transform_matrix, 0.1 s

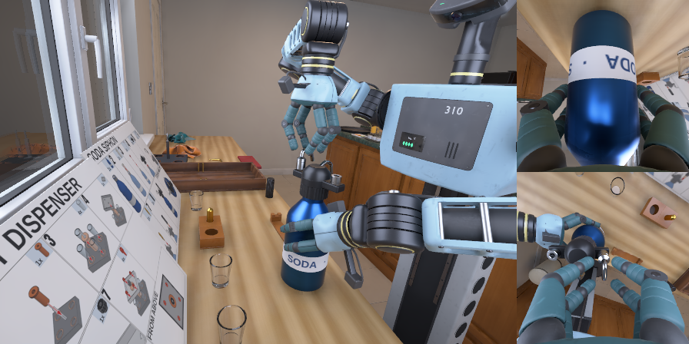R 436 -50 1149, 0 0 -100, 26 -97 0, 23, tips 19 -20 131, 19 19 130, -19 19 131, -19 -19 131. L 440 0 970, -6 -82 -57, 100 -8 1, 84, tips 19 49 132, 19 -51 132, -19 -51 132, -19 51 132. Base. Camera 758 378 1253, -43 -85 -31, -90 43 7
right matrix: 0.966 0.260 -0.004 0.436 0.260 -0.966 -0.003 -0.050 -0.005 0.002 -1.000 1.149; gripper: 0.023; thumb: 0.019 -0.020 0.131; index: 0.019 0.019 0.130; middle: -0.019 0.019 0.131; ring: -0.019 -0.019 0.131
left matrix: 0.056 0.996 -0.063 0.440 0.564 -0.084 -0.822 0.000 -0.824 0.010 -0.566 0.970; gripper: 0.084; thumb: 0.019 0.049 0.132; index: 0.019 -0.051 0.132; middle: -0.019 -0.051 0.132; ring: -0.019 0.051 0.132
base: 0.000 0.000 0.000

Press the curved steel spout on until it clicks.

right matrix: 0.965 0.261 -0.003 0.437 0.261 -0.965 -0.002 -0.049 -0.004 0.001 -1.000 1.136; gripper: 0.018; thumb: 0.019 -0.015 0.131; index: 0.019 0.015 0.131; middle: -0.019 0.015 0.132; ring: -0.019 -0.015 0.132
left matrix: 0.048 0.997 -0.067 0.442 0.565 -0.082 -0.821 0.000 -0.824 0.002 -0.567 0.967; gripper: 0.069; thumb: 0.019 0.000 0.123; index: 0.018 0.013 0.111; middle: -0.018 0.020 0.107; ring: -0.018 -0.014 0.110
